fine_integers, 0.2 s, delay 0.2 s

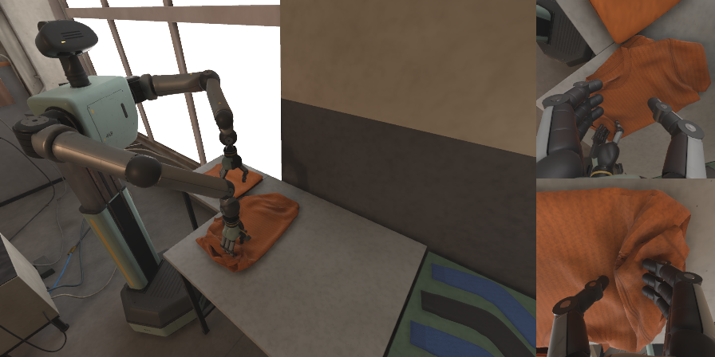R 607 -132 38, -1 1 -100, -45 -89 0, 48, tips 0 -33 145, 23 32 146, 0 32 147, -23 32 146. L 550 111 207, 1 0 -100, 92 40 1, 65, tips 0 42 145, 23 -41 147, 0 -41 147, -23 -41 147. Base. Camera 901 -808 924, -16 79 -59, 98 17 -4
60662,-13213,3759,-30510,7283,138,4778,0,-3334,14490,2303,3208,14648,0,3214,14652,-2303,3170,14628,54992,11061,20737,17183,26200,49,6475,0,4192,14487,2303,-4055,14667,0,-4053,14660,-2303,-4051,14657,0,0,0

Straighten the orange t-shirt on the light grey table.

60445,-13703,3741,-30513,7273,140,3368,0,-2593,14494,2303,2435,14650,0,2439,14654,-2303,2490,14630,54975,11093,20728,17184,26203,51,6540,0,4184,14490,2303,-4094,14669,0,-4091,14662,-2303,-4089,14660,-1,2,-2
